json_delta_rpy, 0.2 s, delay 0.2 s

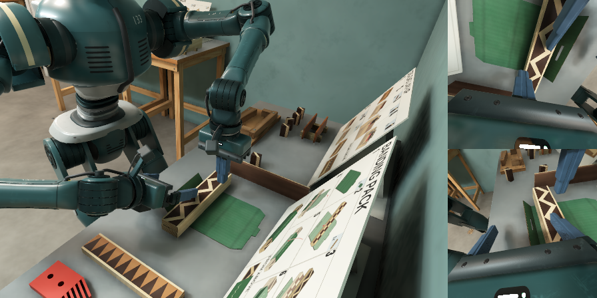R 399 -71 41, -10 88 -47, 98 16 10, 110. L 479 16 64, 2 0 -100, -98 -18 -2, 0. Base. Camera 824 -413 500, -53 65 -54, 75 66 6

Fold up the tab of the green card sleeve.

{"left": {"position": {"x": 45.7, "y": -10.0, "z": -12.4}, "rotation": {"roll": 1.6, "pitch": -7.9, "yaw": -0.3}}}
